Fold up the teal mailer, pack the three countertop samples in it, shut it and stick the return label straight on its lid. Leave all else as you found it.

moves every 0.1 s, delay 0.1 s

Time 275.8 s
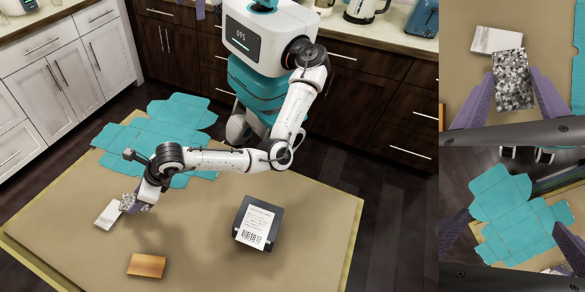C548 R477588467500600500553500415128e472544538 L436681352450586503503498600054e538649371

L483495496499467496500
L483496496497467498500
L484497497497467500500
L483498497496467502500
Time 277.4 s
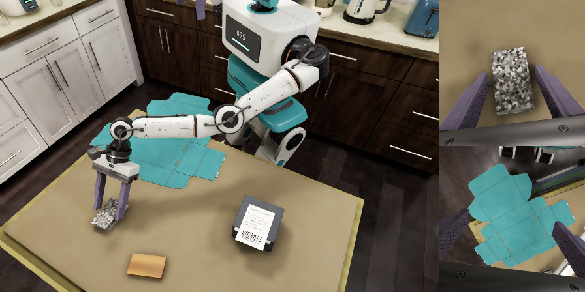C548 R477588467500600500553500415128e472544538 L415690348475580445409500541071e506639398

hold
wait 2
L500486500
L500473501498500501500
L502466504491500504500
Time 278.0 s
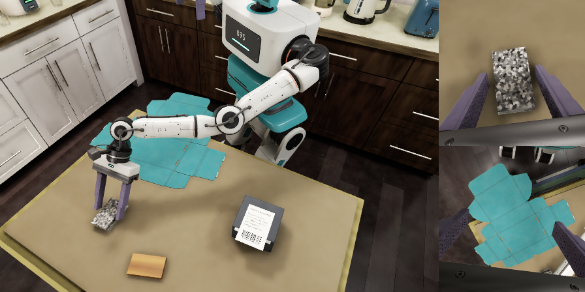C548 R477588467500600500553500415128e472544538 L415688348475580445409500541071e506638397

L505466509484500506500e515518488
L505481510485500506500
L503505508491500504500
L501515504
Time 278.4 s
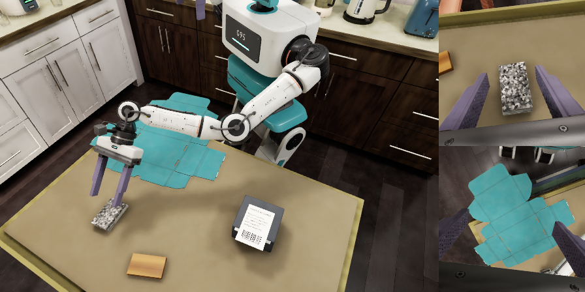C548 R477588467500600500553500415128e472544538 L417675351469567432409500542071e511644393

L500509501
hold
hold
L500501499
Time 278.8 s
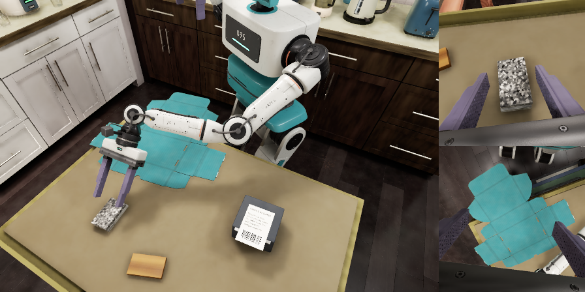C548 R477588467500600500553500415128e472544538 L417679352468564430409500541071e512647394

L499507496
L498513493
L498518493
L498520494
